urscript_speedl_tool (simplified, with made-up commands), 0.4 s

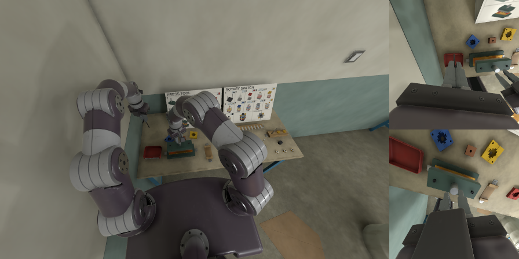R -100 702 407, 0 100 -1, 81 1 59, 21. L -299 608 493, 0 100 1, 98 1 -17, 4. Camera 886, 0 82 57, 100 0 0

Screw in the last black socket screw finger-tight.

right: speedl(in_tool([-0.023, 0.039, -0.002, 0.00, -0.01, -2.01]), a=5)
right: rq_move(198)
left: speedl(in_tool([0.000, 0.000, 0.000, 0.00, 0.00, 0.00]), a=5)
left: rq_move(255)
